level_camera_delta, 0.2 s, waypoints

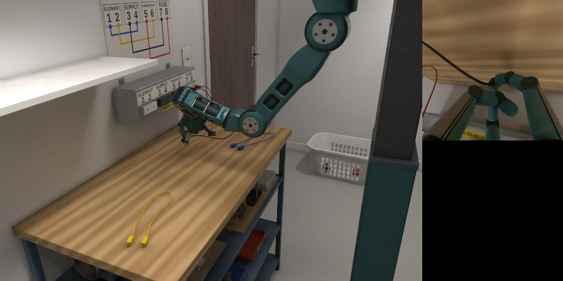R -114 531 1299, -30 84 45, -91 -11 -40, 20, tips 0 29 107, 11 7 149, -11 7 149. Base. Camera 603, -1 39 92, 100 4 0

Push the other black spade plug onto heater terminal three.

R501479515527508503486t500500499i484491489m516491490 B500500500
